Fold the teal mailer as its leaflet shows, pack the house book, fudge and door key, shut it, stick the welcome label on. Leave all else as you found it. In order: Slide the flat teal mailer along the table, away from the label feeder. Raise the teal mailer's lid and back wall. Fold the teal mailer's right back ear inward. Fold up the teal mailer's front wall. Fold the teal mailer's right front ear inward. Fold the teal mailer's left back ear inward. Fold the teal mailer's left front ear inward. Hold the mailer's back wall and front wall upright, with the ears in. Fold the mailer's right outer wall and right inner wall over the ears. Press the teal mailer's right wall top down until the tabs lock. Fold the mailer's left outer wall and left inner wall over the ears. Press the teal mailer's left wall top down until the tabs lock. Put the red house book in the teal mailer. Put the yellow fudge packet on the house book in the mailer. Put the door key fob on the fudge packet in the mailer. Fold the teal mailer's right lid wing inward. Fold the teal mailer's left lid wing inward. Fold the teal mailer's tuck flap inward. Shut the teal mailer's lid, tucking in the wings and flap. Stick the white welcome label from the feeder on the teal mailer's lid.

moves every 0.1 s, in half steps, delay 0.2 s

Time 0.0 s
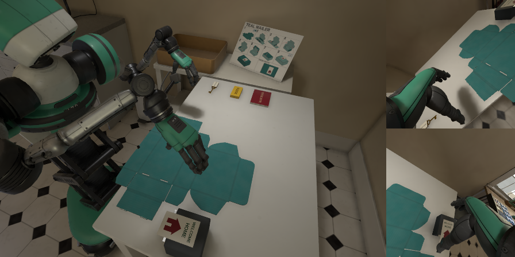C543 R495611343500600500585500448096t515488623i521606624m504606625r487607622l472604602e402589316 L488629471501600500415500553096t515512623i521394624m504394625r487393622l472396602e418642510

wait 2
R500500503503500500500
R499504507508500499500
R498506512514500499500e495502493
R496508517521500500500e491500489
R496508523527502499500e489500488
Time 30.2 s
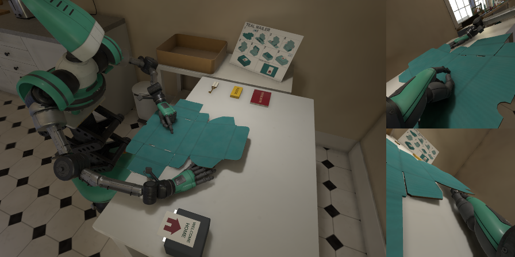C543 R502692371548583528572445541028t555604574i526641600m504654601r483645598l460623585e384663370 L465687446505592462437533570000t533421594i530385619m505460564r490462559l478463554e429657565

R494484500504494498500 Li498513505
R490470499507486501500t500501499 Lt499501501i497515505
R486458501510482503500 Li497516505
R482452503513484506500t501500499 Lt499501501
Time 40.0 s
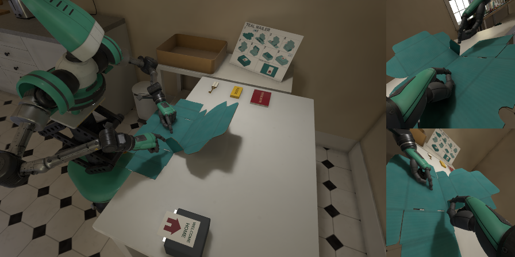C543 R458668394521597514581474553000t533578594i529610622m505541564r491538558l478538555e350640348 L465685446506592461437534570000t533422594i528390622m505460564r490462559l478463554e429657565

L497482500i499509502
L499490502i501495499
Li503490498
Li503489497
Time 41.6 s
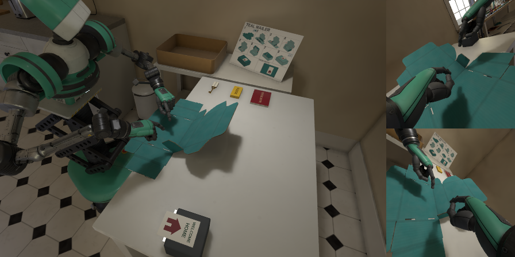C543 R458649394522596514581474553000t533578594i529610622m505541564r491538558l478538555e350630354 L465663445505593464437531571000t533422594i529390621m505460564r490462559l478463554e423645559

R500504500 Le490504494
hold
hold
hold
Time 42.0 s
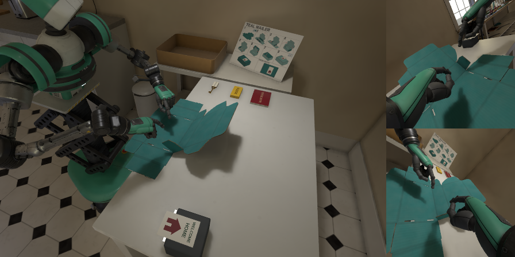C543 R458647394521597515581475553000t533578594i529610622m505541564r491538558l478538555e350627356 L465661445504593464436530571000t533422594i529390621m505460564r490462559l478463554e418642557

B500501498
B502508487
B505519470
B508528456
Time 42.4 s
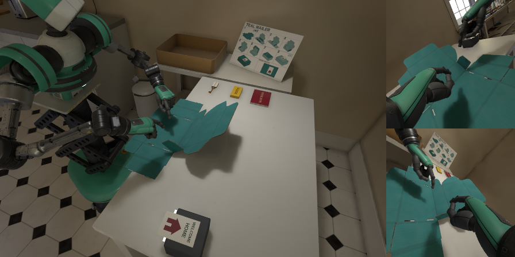C543 R458647394521597514581475553000t533578594i529610622m505541564r491538558l478538555e350627356 L465661445504593464437530571000t533422594i529390621m505460564r490462559l478463554e419643557

B508530454
B506523465
B503511483
hold
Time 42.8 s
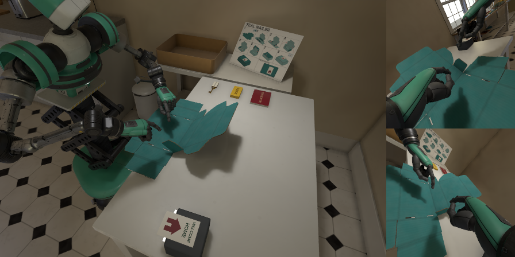C543 R454647391522597512586475544000t533578594i529610622m505541564r491538558l478538555e342627364 L466661441500593464444530577000t533422594i529390621m505460564r490462559l478463554e432643557

hold
hold
hold
hold
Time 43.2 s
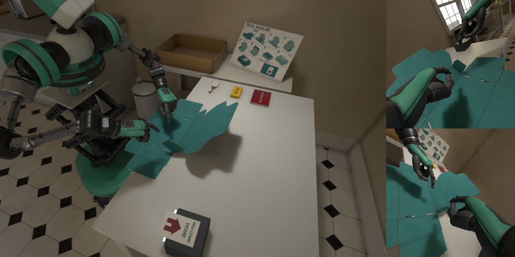C543 R452647389523597512587474541000t533578594i529610622m505541564r491538558l478538555e340627367 L466661439499593464447530579000t533422594i529390621m505460564r490462559l478463554e435643557

hold
hold
hold
hold
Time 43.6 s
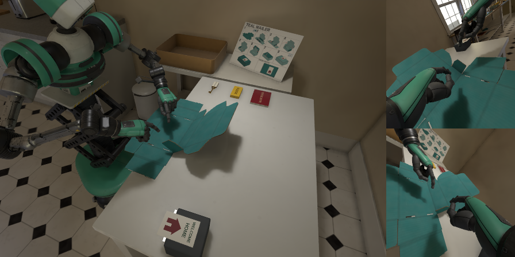C543 R452647390523597511587475541000t533578594i529610622m505541564r491538558l478538555e340627367 L466661440499593464447530579000t533422594i529390621m505460564r490462559l478463554e435643557

R496504502 L502500501501502498500
R471534510498502499500 L503504505508512496500
R444566521495504496500 L508508509515524494500
R429580529495504496500 L511508512518532491500
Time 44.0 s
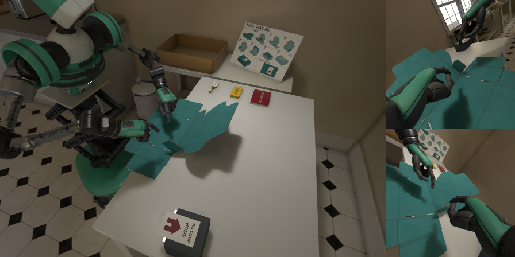C543 R452647390523597511587474541000t533578594i529610622m505541564r491538558l478538555e340627367 L466661440499593464447530579000t533422594i529390621m505460564r490462559l478463554e435643557

R429574532495504496500 L511508512519534490500
R433564533495506496500 L512510510519534490500
R435558534494506495500 L513510506521532491500
R439548538495508491500e452448501 L512510505518530491500
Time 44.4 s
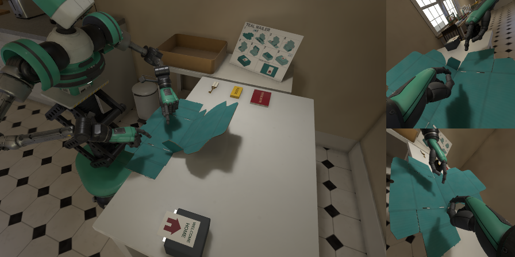C543 R440661394526596508588473539000t533578594i529610622m505541564r491538558l478538555e324622367 L468663442499597475465523591000t533422594i529390621m505460564r490462559l478463554e440637556

R446542543497508487500e444498523 L509508502516528493500
R447538544497512482500 L510510501516526493500
R441540542495518475500 L511510499518528491500
R436540543493522471500 L511514499519532490500
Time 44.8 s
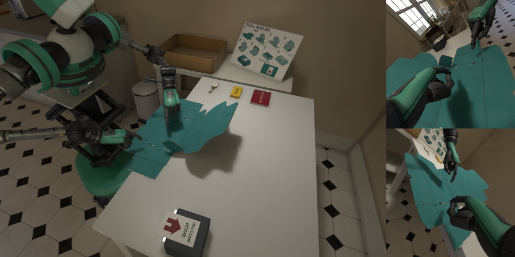C543 R428671401532595503588469535000t533578594i529610622m505541564r491538558l478538555e313614368 L471665444501599488487512598000t533422594i529390621m505460564r490462559l478463554e445633552

R438540542494520469500 L513512497519532490500
R446540543493516468500 L512514495521532491500
R451542545493512465500 L514514493521532491500
R460542545493508465500 L511518491518530491500
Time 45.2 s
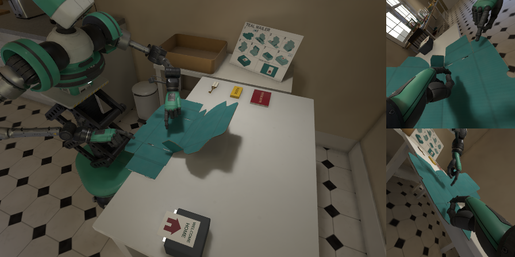C543 R417678410550586494585453524000t533578594i529610622m505541564r491538558l478538555e291631395 L474668444506600500508499600000t533422594i529390621m505460564r490462559l478463554e448630546

R474542541493504465500 L511518491515526492500
R489548532494500469500 L506522492512520495500
R499558523495494478500 L504526495
R511556515497492485500 L501532498
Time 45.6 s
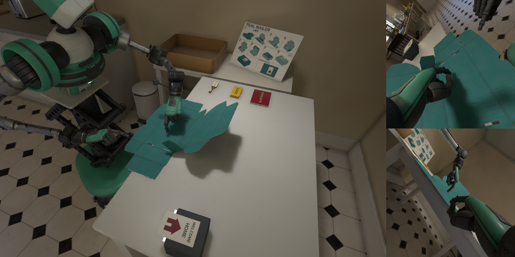C543 R409686418569571486572435522000t533578594i529610622m505541564r491538558l478538555e283633416 L476672443514598511528486595000t533422594i529390621m505460564r490462559l478463554e450628537

R522536511499496492500 L500532500
R536516510501500496500 L500526500
R553506503501502498500 Li499500501
R555504497 L502522501504500498500
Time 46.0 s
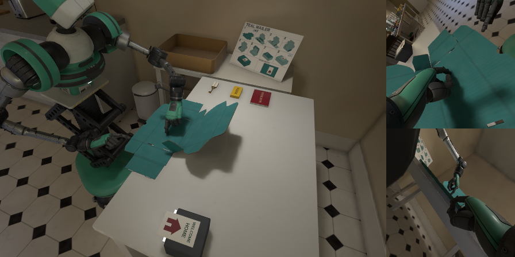C543 R411696422578561486563426526000t533578594i529610622m505541564r491538558l478538555e288640417 L477677442515598512532483593000t533422594i529391621m505460564r490462559l478463554e450629534

R535502496
R513500497500500500500 Li499499500
L499522502
Li499498499
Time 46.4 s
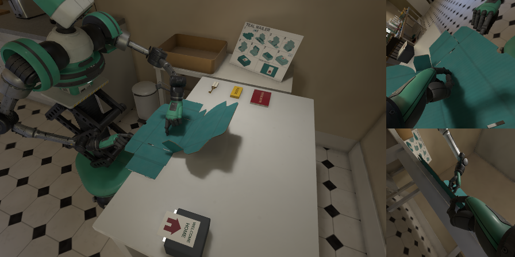C543 R420697423578561486562426525000t533578594i529610622m505541564r491538558l478538555e294647418 L477677442514599509533487593000t533422594i530391622m505460564r490462559l478463554e450629535

hold
Li499497499
R500500497 Li499497499
hold
hold
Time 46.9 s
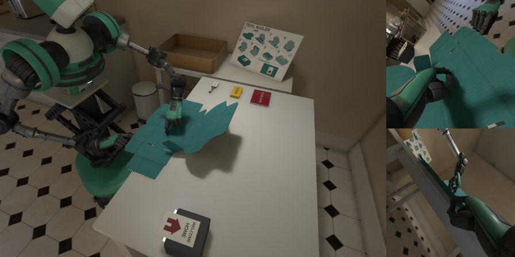C543 R421697423578560486562426525000t533578594i529610622m505541564r491538558l478538555e294647418 L477677442514599509533487593000t533422594i529391622m505460564r490462559l478463554e449630535

R503500497 Li499497499
hold
Li499496499
R501490498500502500500
R500478500500504500500 Li499496498
R500466503502506501500
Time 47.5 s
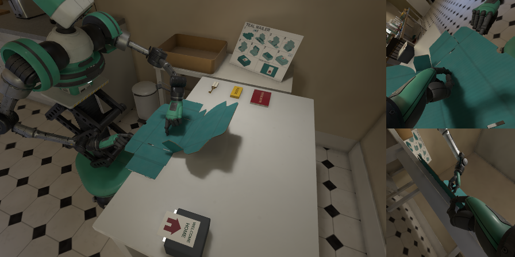C543 R420697422578560486562426525000t533578594i529610622m505541564r491538558l478538555e294647418 L477677442514599509533487593000t533422594i529391622m505460564r490462559l478463554e450630535

R502462504500506503500
R507454504500506503500
R513448503500506506500i499503499 L499518502
R521444500502504507500i500506497
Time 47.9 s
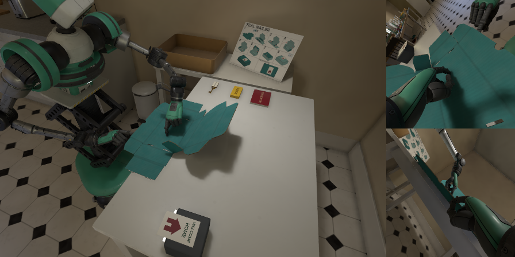C543 R420690423577562483564427523000t533578594i529606623m505541564r491538558l478538555e291645421 L477677442514599509533487593000t533422594i528388620m505460564r490462559l478463554e449630535

R531446494502502510500i500508497
R539452488504498514500i500509496
R547458485506494515500i500508497 Li501503502
R551468480505492519500i500509497 Li502503502
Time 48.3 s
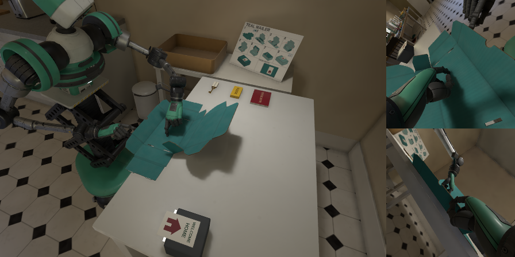C543 R424680423573566482569431521000t533578594i528603624m505541564r491538558l478538555e291645425 L477677442514599509533486594000t533422594i527387619m505460564r490462559l478463554e449630535

R556476477503490521500 Li503502501
R553486474503488524500i500511496 Li503504502
R550494474502488525500i500512495 Li503505502
R542502475499488526500i500511495 Li504506503
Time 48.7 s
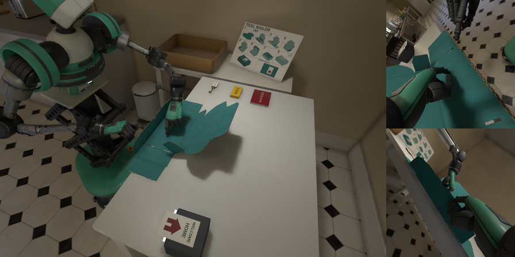C543 R433674419564576488576440524000t533578594i529605623m505541564r491538558l478538555e299650414 L477677442515598509532486594000t533422594i526386620m505460564r490462559l478463554e449630535

R535506477499490523500i499508497
R523506482501494514500i499507497 Li505506502
Li505507502
Ri499506497
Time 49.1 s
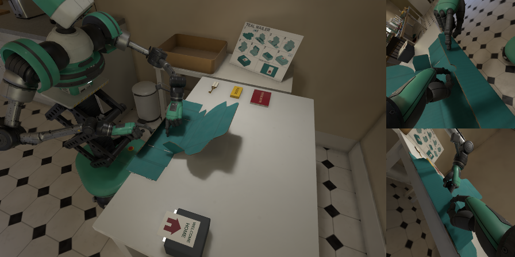C543 R440675415552585493582452531000t533578594i529612620m505541564r491538558l478538555e312651397 L477677442515598509532486594000t533422594i527387621m505460564r490462559l478463554e450630535

Ri498506498 Li505508502
R501502496i499504499
R489498483499500504500i499503499e491488489 Li505509503
R471494466499498510500i498501500e479466466
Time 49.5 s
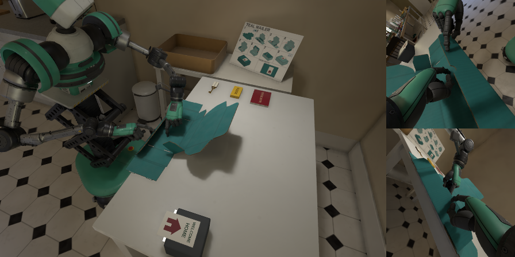C543 R441675415551586494582453531000t533578594i530616619m505541564r491538558l478538555e314650395 L477677442515598509532487594000t533422594i528387620m505460564r490462559l478463554e449630535

R459498455501496514500i498499501e473444448
R456502453501496517500i498497502e475430440 Li505510503
R458506454503496518500i498495502e479422441 Li505511504
R460510454503494518500i498493503e485418443
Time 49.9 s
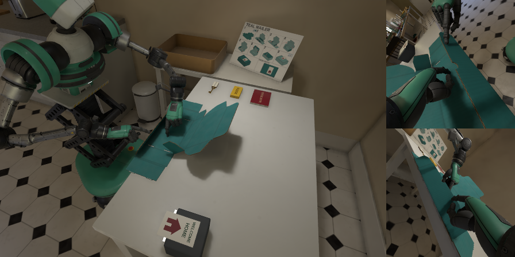C543 R434674409546588495584458533000t533578594i529620617m505541564r491538558l478538555e310644389 L477677442515599509531487594000t533422594i528387620m505460564r490462559l478463554e450630535

R462516449503494518500i498493503 Li504511504
R461522447503496518500i498492503 Li504512503
R468524447503498518500i496489504 Li501514504
R479520459504496517500
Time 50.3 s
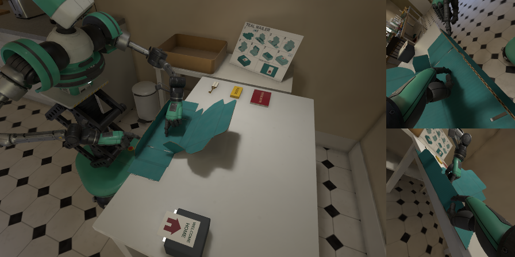C543 R425675401536593499587467537000t533578594i530614620m505541564r491538558l478538555e306627378 L477677441515599509532487594000t533422594i531387620m505460564r490462559l478463554e449630535

R504510470507490514500i499497501 Li500514504
R528500473508488509500i500499501e553456458 Li500514504
R543492474506486505500i501502500e551502477 Li499515504
R548492480506486505500
